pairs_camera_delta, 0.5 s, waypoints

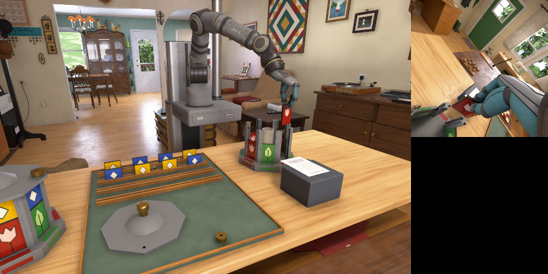R 271 -105 792, 3 96 28, 55 22 -81, 1, tips 12 30 104, 17 42 105, 4 45 104. Base. Camera 381, -2 -95 -32

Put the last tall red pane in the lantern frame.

position x=+0 y=+8 z=+2 rotation rx=+0.4 ry=+1.9 rz=+0.4 grip=-1 thumb thumb_x=+3 thumb_y=+13 thumb_z=-4 index index_x=+0 index_y=-4 index_z=-2 middle middle_x=+0 middle_y=-2 middle_z=-1 | base forward=+0 left=+0 turn_left=+0.0
